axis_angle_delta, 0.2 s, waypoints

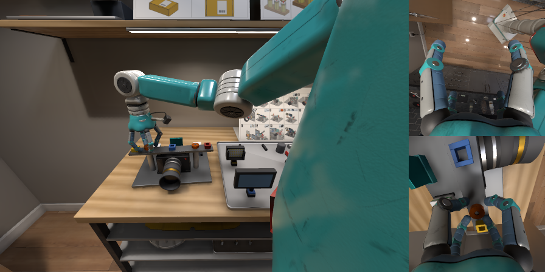R 532 -299 121, -1 -1 -100, 30 95 -1, 38, tips 0 -26 123, 26 0 123, 0 25 123, -26 0 123. L 324 425 627, 0 0 -100, 0 -100 0, 126, tips 0 73 123, 73 0 123, 0 -73 123, -73 0 123. Base. Head -55 28. Camera 128 -75 386, 51 -72 -47, -82 -57 0

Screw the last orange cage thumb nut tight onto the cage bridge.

right position: 0.0 0.0 0.0; rotation: 0.00 0.00 1.00 29.5; gripper: 4.1; thumb: 0.0 0.0 -0.1; index: 0.0 0.0 -0.1; middle: 0.0 0.3 0.1; ring: 0.0 0.0 0.0
left position: 0.0 0.0 0.0; rotation: 0.97 -0.02 -0.25 0.1
base: 0.0 0.0 0.0
